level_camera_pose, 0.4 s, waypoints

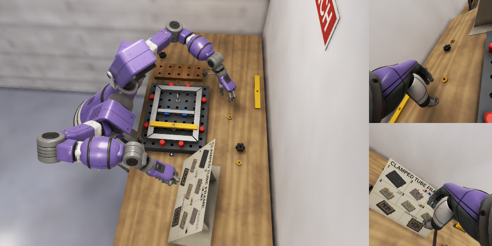R -103 1203 562, -1 100 0, 98 1 -19, 40, tips 15 19 124, 24 75 126, 7 75 126, -10 41 66. L 198 1425 1162, 2 100 -3, -70 4 72, 43, tips 15 -18 124, 23 -76 126, 7 -76 126, -10 -40 66. Base. Camera 1529, -2 82 57, 100 2 0
R474801390499600500598501481040t500500500i500500500m500500500r500500500 L550856541502600497430504572043t500500500i500500500m500500500r500500500 B500500500

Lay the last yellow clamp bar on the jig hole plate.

R474801390500600500598500481040 L549856540502600497430504572042t500501500 B530520552
